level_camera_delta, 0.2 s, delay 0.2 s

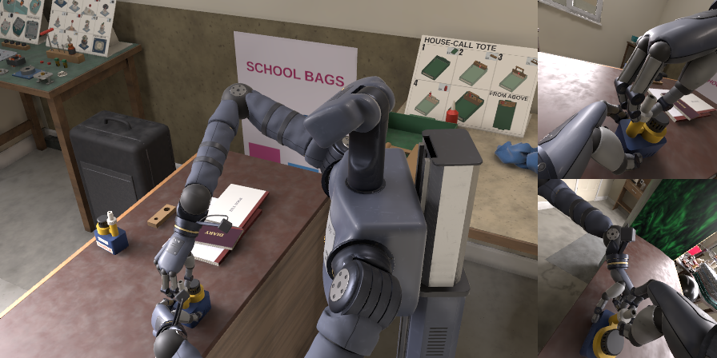R -261 967 1007, 0 100 1, -57 0 -82, 19, tips 14 30 124, 24 64 125, 6 64 125, -10 43 56, -22 41 51. L -263 1044 1010, 41 57 71, 87 0 -50, 51, tips 16 -12 124, 24 -78 125, 6 -78 125, -10 -43 56, -22 -42 51. Base. Camera 1078, -3 55 83, 100 5 0

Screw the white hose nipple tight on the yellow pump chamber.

R499500499500570500485t503514496i499493498m500493497r500500500l501499501 L500500500500500500485t501483498i499508499m500509498r500500500l501500500 B500500500
